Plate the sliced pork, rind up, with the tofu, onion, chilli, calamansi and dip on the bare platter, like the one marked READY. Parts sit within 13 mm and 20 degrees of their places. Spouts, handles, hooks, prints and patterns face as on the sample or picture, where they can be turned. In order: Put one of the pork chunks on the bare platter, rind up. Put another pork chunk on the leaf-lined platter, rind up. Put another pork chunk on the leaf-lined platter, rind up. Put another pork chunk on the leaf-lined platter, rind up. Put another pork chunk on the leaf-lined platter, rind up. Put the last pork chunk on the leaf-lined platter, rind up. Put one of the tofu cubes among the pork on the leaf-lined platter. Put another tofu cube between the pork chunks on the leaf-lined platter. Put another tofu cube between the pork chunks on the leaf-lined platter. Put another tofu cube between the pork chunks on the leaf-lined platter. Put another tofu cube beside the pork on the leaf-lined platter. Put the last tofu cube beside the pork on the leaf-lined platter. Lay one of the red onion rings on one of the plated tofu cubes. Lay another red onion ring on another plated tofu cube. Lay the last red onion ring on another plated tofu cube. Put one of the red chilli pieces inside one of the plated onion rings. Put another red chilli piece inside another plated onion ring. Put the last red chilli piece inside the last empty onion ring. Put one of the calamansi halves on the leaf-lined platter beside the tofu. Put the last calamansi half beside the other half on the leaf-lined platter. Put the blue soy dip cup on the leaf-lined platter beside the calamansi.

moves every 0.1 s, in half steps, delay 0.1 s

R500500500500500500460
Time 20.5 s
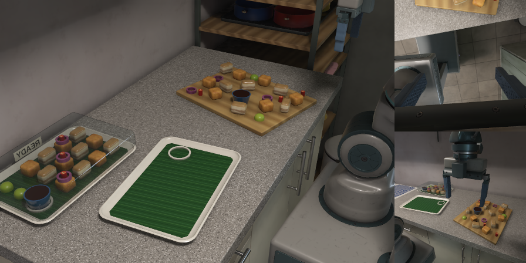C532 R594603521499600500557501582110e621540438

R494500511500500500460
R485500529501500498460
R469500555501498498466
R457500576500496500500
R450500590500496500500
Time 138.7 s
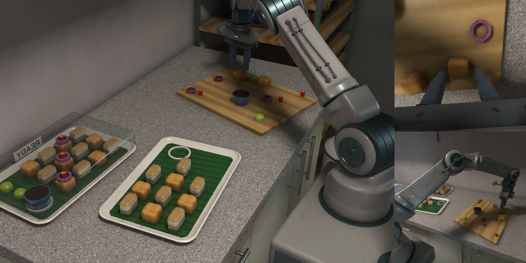C532 R535656602500600500431500572047e549580517

R500532496
R499532497
R500526500500500500497
R501516498
R502508501
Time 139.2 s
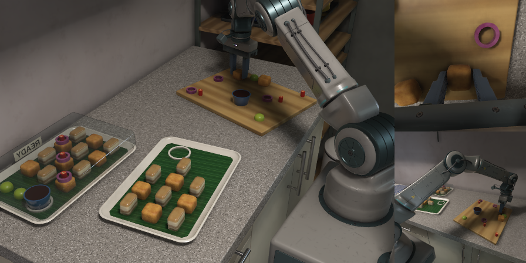C532 R535663601500600500428500570041e548581517

hold
R500500500
R498498499500500500497
hold
R500500500500500500497
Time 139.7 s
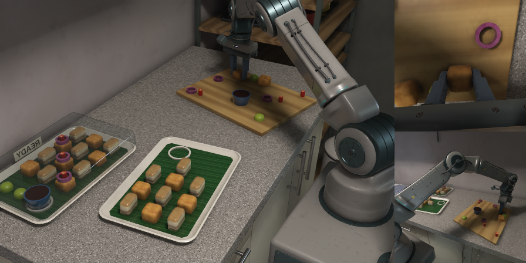C532 R535664601500600500428500570038e548582517

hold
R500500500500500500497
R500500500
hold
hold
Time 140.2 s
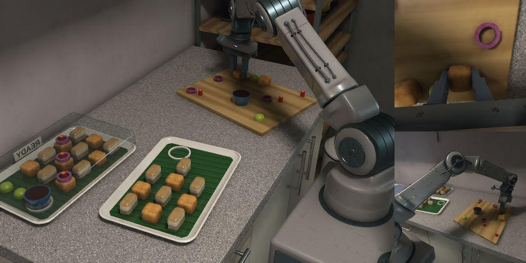C532 R535664601500600500428500570034e548582517

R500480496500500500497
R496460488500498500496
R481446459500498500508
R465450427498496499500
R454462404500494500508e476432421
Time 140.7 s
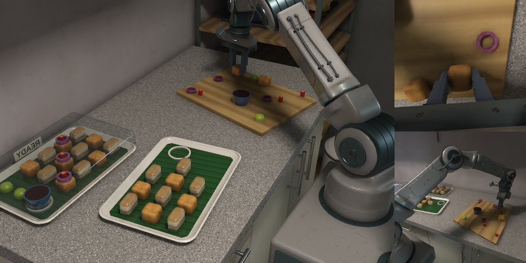C532 R533656596499600500428500569035e548577513

R453476395501492498508
R455488392498490499500
R452492393498490499508
R452496393500490500500
R450498392500490500500e495460426
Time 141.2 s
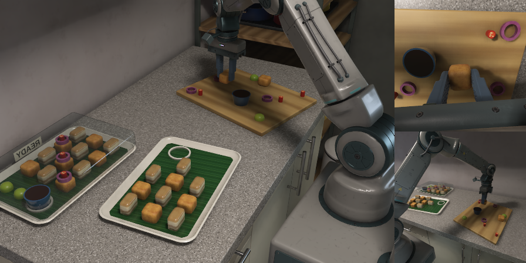C532 R520652569500600500422500563034e544560493

R453500391498490499500
R452500393498490499500
R452500393500490500508
R450500392500490500500
R450500392500490500500
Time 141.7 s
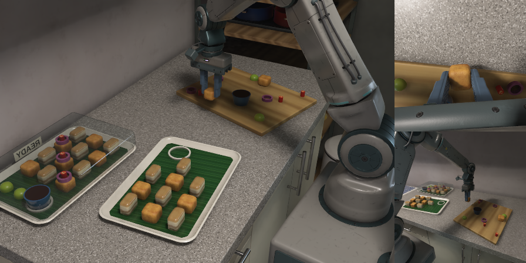C532 R508652541500600500417500556033e545551475

R451500395498490499500e506482444
R452498393497490501500e505484446
R450500392499490502500
R450500392500492500500
R452500393500492500500
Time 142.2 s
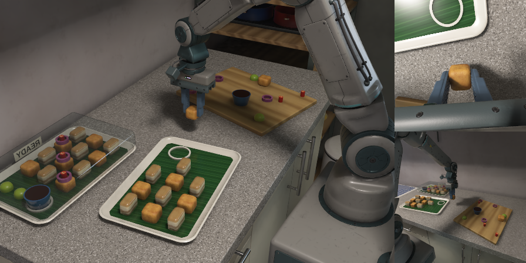C532 R495652513500600500412500548033e547546461

R452502393500490500500
R452504393500490500500
R451506395498490499500
R454510400e486506463
R465514421499496502500
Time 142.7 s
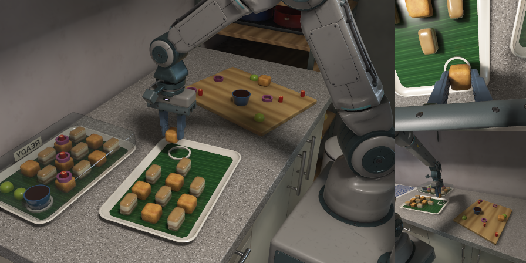C532 R482653485500600500409500541033e547545451

R475516446
R488510474
hold
hold
hold
